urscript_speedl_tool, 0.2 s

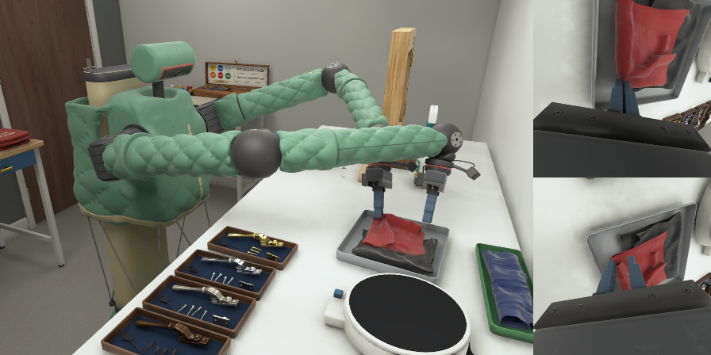R 421 496 915, -19 92 -35, -44 -40 -81, 21. L 310 515 972, -4 88 -46, -51 -42 -75, 2. Base. Camera 558, 0 39 92, 100 0 0

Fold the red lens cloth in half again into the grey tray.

speedl(in_tool([-0.030, 0.080, -0.007, 0.34, -0.01, -0.01]), a=5) # right
rq_move(206) # right
speedl(in_tool([0.000, 0.001, 0.000, 0.00, 0.00, 0.00]), a=5) # left
rq_move(250) # left
set_base([0.000, 0.000, 0.00])
